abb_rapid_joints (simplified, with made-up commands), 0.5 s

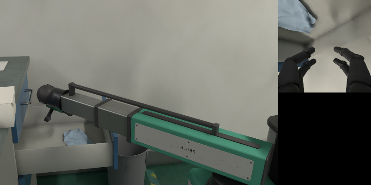R joints 41 113 141 -50 -68 0, 554 -678 556, -19 -78 -60, 88 -40 24, 50, tips 18 -33 147, 18 33 147, -18 33 146, -18 -33 146. Torso joints 373. Camera 459 675 1180, -17 -91 -38, -99 16 4
MoveAbsJ [41.4,113.5,141.2,-50.0,-68.1,0.1], v10, fine, tool0;
g_MoveTo 49.8;
Set_thumb [18.2,-33.3,146.8];
Set_index [18.4,32.5,146.8];
Set_middle [-18.4,33.2,146.3];
Set_ring [-18.4,-33.0,146.4];
Set_torso [372.7];

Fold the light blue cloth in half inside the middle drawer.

MoveAbsJ [43.4,115.3,142.8,-38.9,-69.7,-6.4], v100, fine, tool0;
g_MoveTo 50.3;
Set_thumb [18.1,-32.8,146.5];
Set_index [18.4,32.6,146.7];
Set_middle [-18.4,32.7,146.1];
Set_ring [-18.4,-32.4,146.2];
